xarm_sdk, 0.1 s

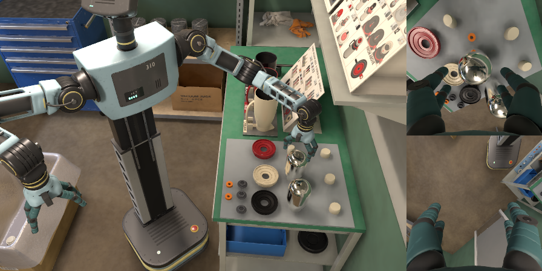R 382 -418 495, 0 0 -100, 0 100 0, 112, tips 19 -66 131, 19 66 131, -19 66 131, -19 -66 131. L 471 468 201, -1 0 -100, 97 24 -1, 90, tips 18 53 132, 19 -53 131, -19 -52 131, -19 52 131. Base. Camera 1029 -362 1284, -58 38 -72, 58 81 -4
right.set_servo_cartesian([381.6, -418.2, 495.5, 179.9, -0.1, 180.0])
right.set_gripper_position(850)
right.move_thumb(18.6, -65.9, 131.2)
right.move_index(18.6, 65.7, 131.2)
right.move_middle(-18.6, 65.7, 131.2)
right.move_ring(-18.6, -65.7, 131.2)
left.set_servo_cartesian([470.8, 467.6, 201.3, -179.5, 0.1, 103.6])
left.set_gripper_position(682)
left.move_thumb(18.4, 53.1, 131.5)
left.move_index(18.6, -52.7, 131.4)
left.move_middle(-18.6, -52.4, 131.3)
left.move_ring(-18.6, 52.4, 131.5)
base.move(0.0, 0.0, 0.0)

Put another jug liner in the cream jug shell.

right.set_servo_cartesian([381.2, -418.0, 495.6, 179.9, -0.1, 180.0])
left.set_servo_cartesian([472.4, 467.2, 200.5, -179.9, 0.1, 103.6])
left.set_gripper_position(685)
left.move_thumb(18.4, 53.3, 131.5)
left.move_index(18.6, -53.0, 131.3)
left.move_middle(-18.6, -52.7, 131.2)
left.move_ring(-18.6, 52.7, 131.4)
